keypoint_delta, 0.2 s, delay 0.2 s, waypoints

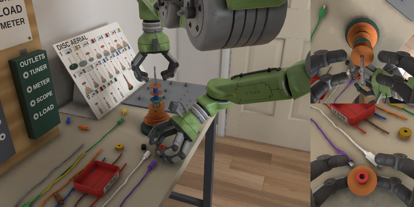R -18 499 705, -76 56 -33, -40 0 92, 32, tips 18 -24 131, 18 24 130, -18 23 130, -18 -23 130. L -14 340 866, 0 100 0, 99 0 12, 39, tips 18 28 131, 18 -28 131, -18 -28 131, -18 28 130. Base. Camera 520, -2 44 90, 100 4 0

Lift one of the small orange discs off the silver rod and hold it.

R500500500501500500500500500t500499501i500500500m500500500r500500500 L500527500495501500504500501t500500500i500501500m500501500r500500500 B500500500
